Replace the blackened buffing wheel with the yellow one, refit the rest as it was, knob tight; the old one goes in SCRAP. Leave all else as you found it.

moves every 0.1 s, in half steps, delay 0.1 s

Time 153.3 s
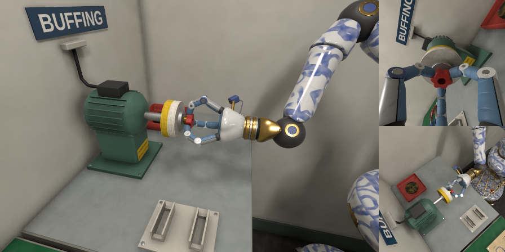C530 R498569369403500526496599485031t500476631i519512631m479511631e604513391

Rt500512493i483490489m517490489
Ri484491489
Rt500511493
Ri484490489
R500498498
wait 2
Rt500506497i491495495m509494495
Rt500500501i499500500m501500500
Rt500499500i501500500m499500500
R500498498t500498500i501500500m499500500
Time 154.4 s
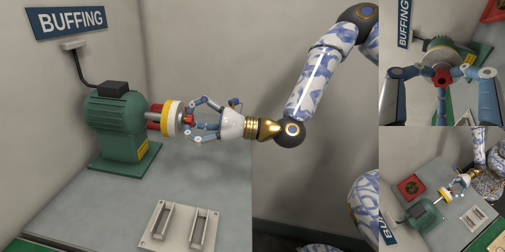C530 R498568369403500526495598480034t500475632i521513632m478513632e605514392

Rt500498499i501500499m499500499
Rt500497500i501501500m498501500
Rt500495500i505502500m495503500
Ri505502500
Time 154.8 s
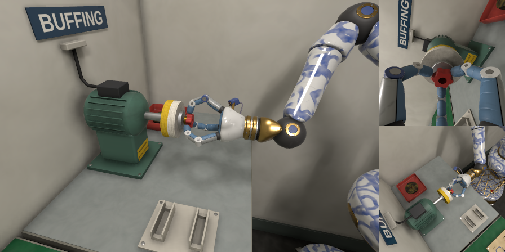C530 R498568369403500526495598480039t500473632i523514632m476513632e605514392

Rt500497501m497502501
Ri502501500
R500500500524500494500
R502500500568500482500
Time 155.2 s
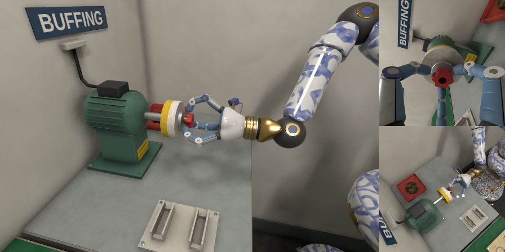C530 R498568369403500526496598481047t500469632i528516632m472516633e605514392

R502500500600500474500
R502498500610500470500
R500500500610500470500
R500500500610500470500
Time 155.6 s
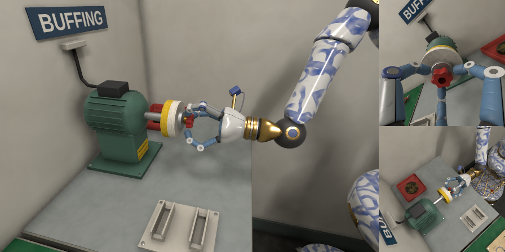C530 R498568369403500525513586550047t500469633i528516632m473516633e600504381

R500500500610502470500
R500498500612502472500
R500498500612500470500
R500500500610500470500
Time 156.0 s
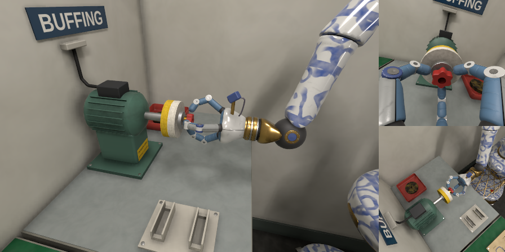C530 R498568369403499525524519595047t500469633i528516632m473516633e596498368

R500500500610502470500
R500500500610502470500
R500498500610500470500
R500500500610500470500
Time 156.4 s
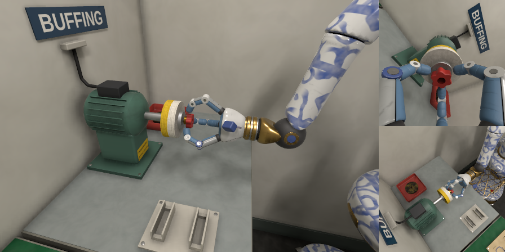C530 R498568369403499525520440577047t500469633i528516632m473516633e592495357

R500500500610500470500
R500500500610500472500
R500500500610500472500
R500500500610502470500
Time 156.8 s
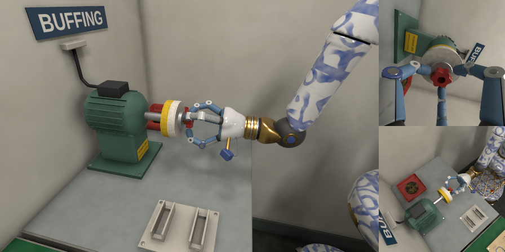C530 R498568369403499524503400508047t500469633i528516632m473516633e590494348

R500498500610502470500
R500500500610500470500
R500500500610500472500
R500500500612500472500
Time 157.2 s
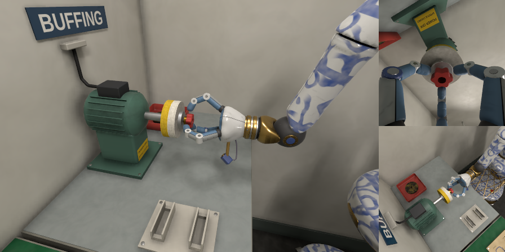C530 R498569369403500524483426434047t500469633i528516632m473516633e588493340

R500500500612502470500
R500500500610502470500
R500500500610500470500
R500500500610500472500
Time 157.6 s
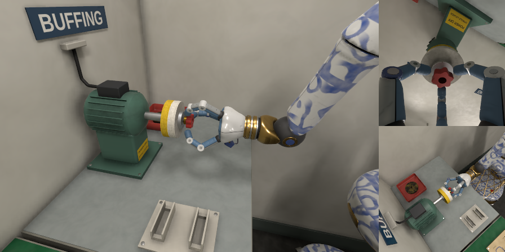C530 R498569369403501525475501403047t500469633i528516632m473516633e586495330

R500500500612500472500
R500500498612502472500
R500500500610502472500
R500500500610500472500
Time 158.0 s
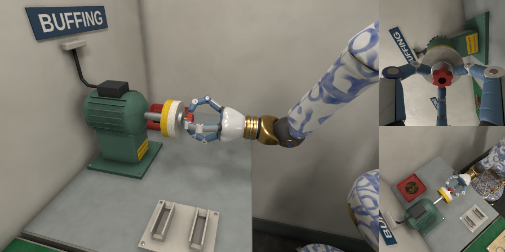C530 R498569369403500525484575436047t500469633i528516632m473516633e583499319

R500500500610500470500
R500500500610502472500
R500498500586502478500
R500498500544500490500
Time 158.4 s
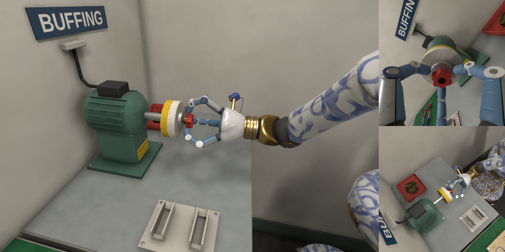C530 R498569369403500525503599510047t500469633i528516632m473516633e580507304

hold
hold
hold
hold
hold
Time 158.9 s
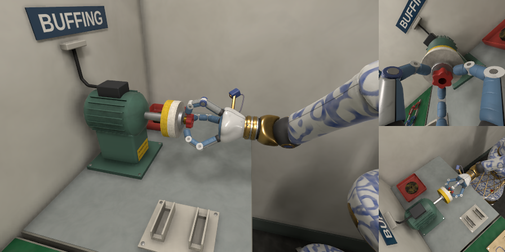C530 R498569369403500525505598521047t500469633i528516632m473516633e579510300

R500502502
hold
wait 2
Rt500504500i496497501m505497500
hold
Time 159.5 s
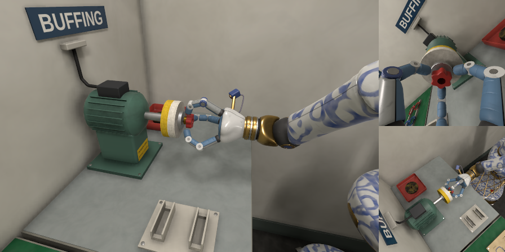C530 R498569369403500525505598520047t500469633i528516632m473516633e579511300

Ri496498500
Rt500506500i495498500m505497500
Ri495497500m501500500
Rt500500499
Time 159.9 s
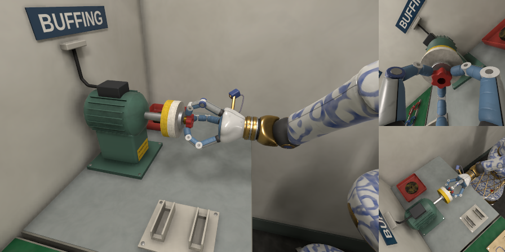C530 R498569369403500525505598520037t500474633i523513633m477513633e579511300

Rt500500499i499499499m502499499
Rt500507495i490494493m513492492
Rt500514492i483490487m520488486
Rt500514492i482490487m520488486
R504498500476502506500t500515492i480489486m520488485
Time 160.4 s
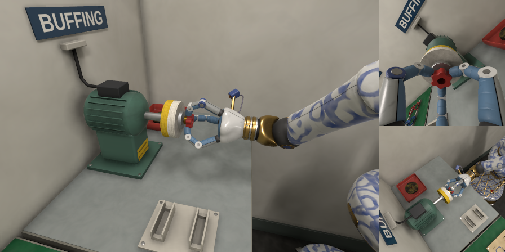C530 R497569369403500525505598520032t500475631i520511632m479512632e579511300

R504500500432502518500t500517491i479488484m522486483
R504500500400500526500t500518490i477487482m524485481
R502498500390498530500t500518489
R502498500388500530500
